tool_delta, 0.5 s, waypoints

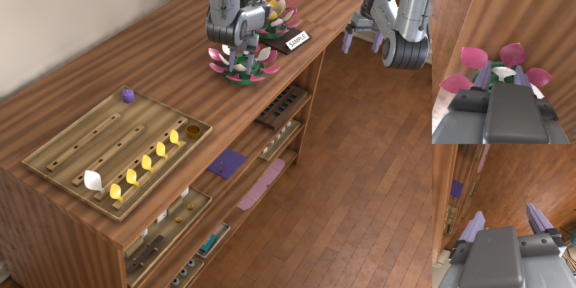R 536 895 1447, 0 100 0, 99 0 14, 94. L 145 1006 1450, -4 97 -25, -98 1 21, 50. Base. Camera 1071, 4 69 73, 100 -6 0

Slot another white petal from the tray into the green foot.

R500500500 L500500501500500500511 B500500500
